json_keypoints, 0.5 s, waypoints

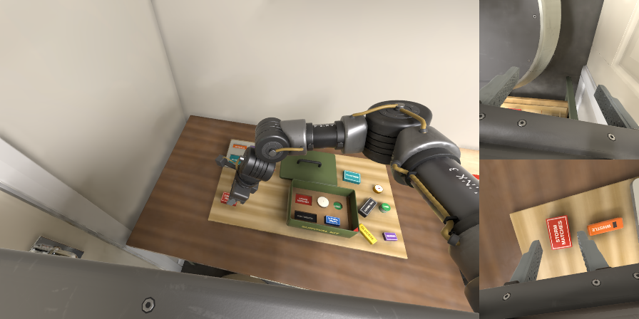R 424 66 886, 4 32 -95, 99 -11 0, 52. L 71 274 425, 9 0 -100, 21 98 2, 110. Camera 122 8 1519, 57 7 -82, 12 -99 0
{"right": {"points": [419.3, 27.6, 999.9, 387.9, 70.3, 886.4, 459.3, 62.3, 886.3]}, "left": {"points": [60.5, 274.7, 544.4, 85.3, 337.8, 426.0, 57.6, 210.8, 423.9]}}

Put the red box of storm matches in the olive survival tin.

{"right": {"points": [420.2, 38.6, 965.4, 390.1, 83.6, 852.4, 461.2, 72.8, 852.1]}, "left": {"points": [60.6, 274.8, 544.3, 85.3, 337.9, 425.9, 57.8, 210.9, 423.8]}}
